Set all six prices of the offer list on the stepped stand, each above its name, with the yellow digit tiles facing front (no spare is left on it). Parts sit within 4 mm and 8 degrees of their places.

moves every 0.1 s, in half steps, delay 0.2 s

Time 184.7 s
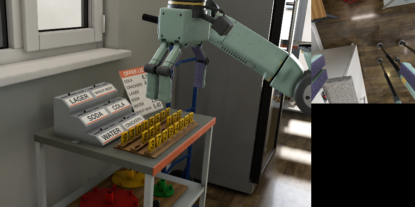C516 R517541414500600500560500580120e529510498

hold
B505499500
B517497500
B533495500
B546493500
B552492500
B551491500
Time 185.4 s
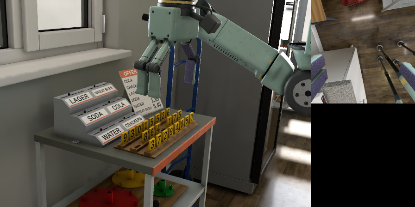C516 R506541425500600500560500580120e521510507

B542493500
B528495500
B511498500
hold
hold
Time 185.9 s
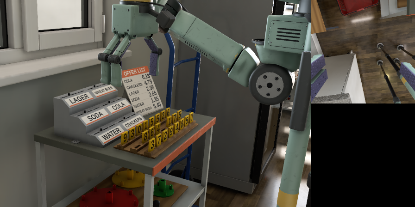C516 R494541438500600500560500580120e507510522

R501506516500506500460 B501500500
R497514540500514500460
R498522566500522500460
R501530584500528500460
R503534598500534500460
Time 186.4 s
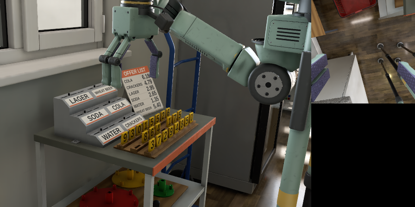C516 R494543445500600500567500574107e510511529

R501536602500534498460
R499536600500534498460
R499538600502534498460
R501538602502532500460
R501538602502532500460
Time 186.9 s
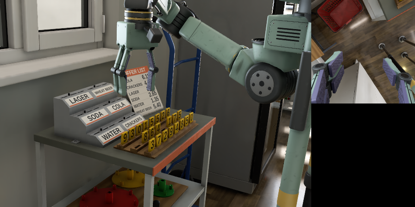C516 R494554475500600499589500546057e523519555

R501538600500534500464e586502567
R501538598500534498500e592494559
R501538600502534498500
R499540602502534500500
R499542602500534500500
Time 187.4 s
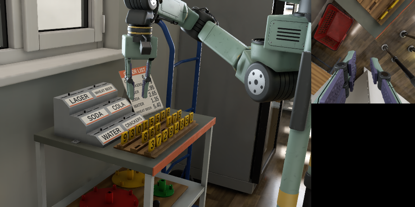C516 R494565503500600499599500515016e544523573

R501542600502534500500
R501544598502534500500
R499544596502532500500
R499548598500534500500
R501548596500534500500
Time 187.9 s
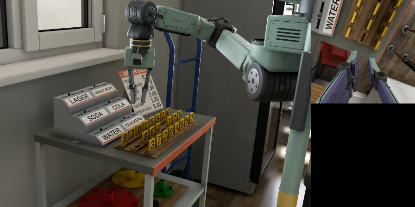C516 R494577530500600499599499484016e564531583

R501552594502534500500
R501554582502532500500
R500546556502524500500
R499534532502516500500
R498520514
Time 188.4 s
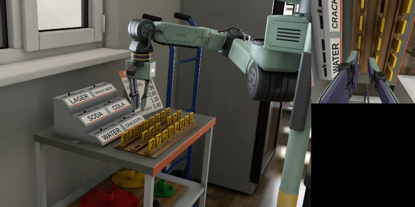C516 R494590550501600499591499459016e576539586

R500506502
hold
hold
R500508502500502502500
R500520504
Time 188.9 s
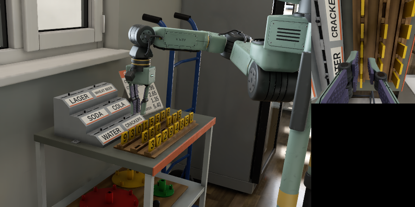C516 R494592551501600500590499456016e577540586

R500532504500502500500
R500538502
R500542500
R500542500
R500534500
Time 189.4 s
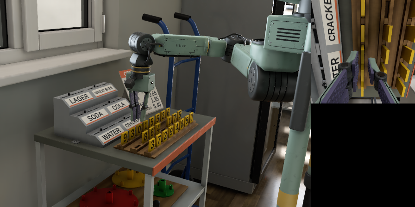C516 R494602552500600500589500454016e578544587

R500526500
R500516500
hold
hold
R500500500500500500484
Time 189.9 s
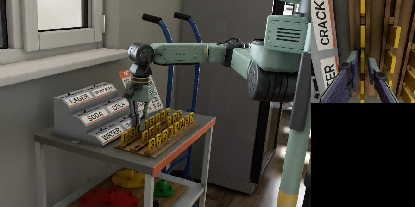C516 R494607552500600500589500454016e578547587

hold
hold
hold
hold
hold
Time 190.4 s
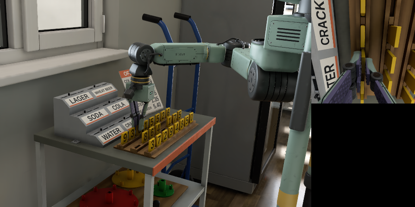C516 R494607552500600500589500454006e578547587

R500496500
R500482500
R500462500
R500434502
R496414508
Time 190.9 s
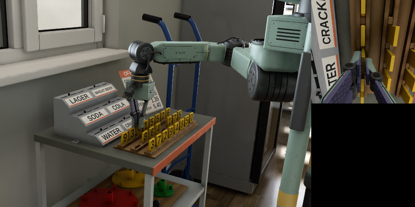C516 R494603552500600500589500454005e578545587

R483408525e486462494
R469416545
R456430563
R448446574e470458489
R445456580e466452485
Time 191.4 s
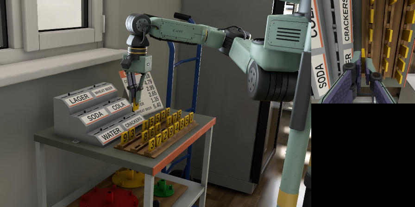C516 R488581561500600499589499454005e574535585

R443464586e460466485
R443474588e450484486
R439480590
R439486588
R441492588
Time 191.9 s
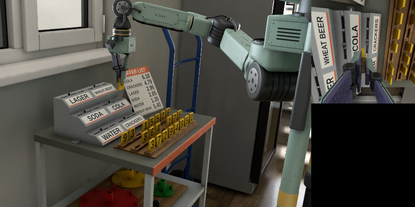C516 R471571586501600498589499454005e561528581

R441500586
R445506582
R458514563
R477518539
R489512518
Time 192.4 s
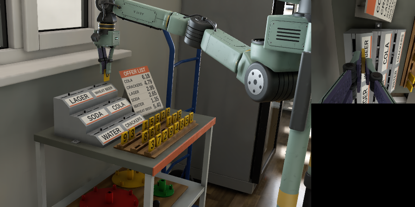C516 R458571604500600498589499454005e540529572

R496506506
hold
hold
hold
hold
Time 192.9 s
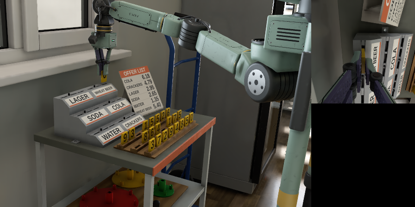C516 R457573607500600500589500454005e537530571

R500504502
R502510504
R502516502
R500518500
R500520500
R500518500500500500510
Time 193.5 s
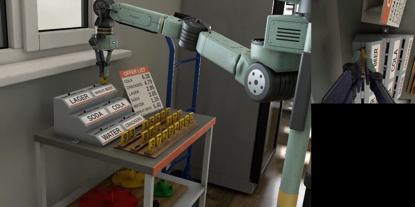C516 R457575607500600500589500454005e538531572

R500512500
hold
hold
R500496500
R500480500
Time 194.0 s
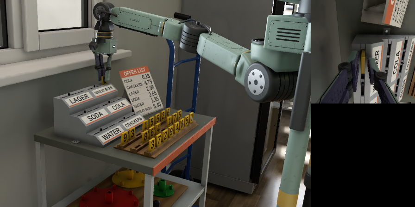C516 R457578607500600500589500454016e539533573

R502462498
R510448492
R521448483
R547468470
R575492454
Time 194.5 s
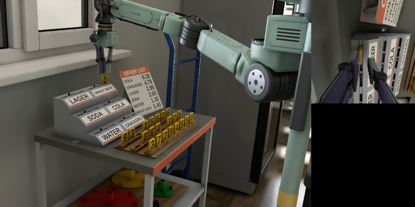C516 R459568605500600500589500454016e541527572

R586512445
R592524439
R590534441
R588538441
R588542441
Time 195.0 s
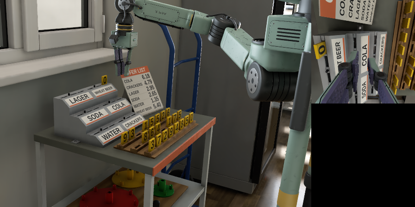C516 R484572590500600501589501454016e570527583

R588544441
R588546443
R588548441
R584550443
R584552443
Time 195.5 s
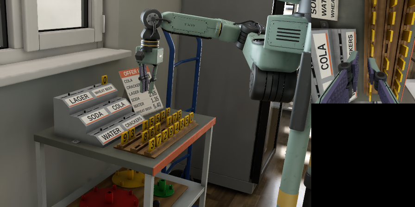C516 R507584574500600501589501454016e594532585

R580556447
R576556450
R555546462
R535536477
R516522489
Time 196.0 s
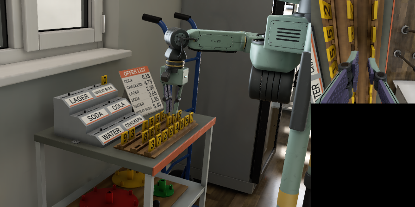C516 R525596563500600500589501454016e613539581

R504508496
hold
hold
R500520500e498514502
R500538500e500526504
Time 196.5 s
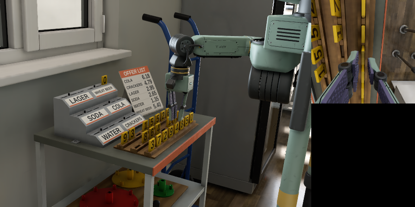C516 R527600561500600500589500454016e615540581

R500536500
R500524500
R500514498
hold
hold
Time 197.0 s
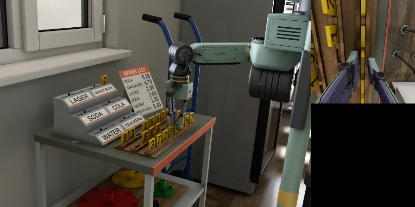C516 R527607561500600500589500454016e615545582

R500500500500500500484
hold
hold
hold
hold
hold
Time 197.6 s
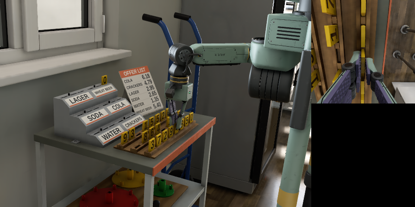C516 R527607561500600500589500454006e615545582

R500496500
R500480500
R500462502
R498446502
R490438506
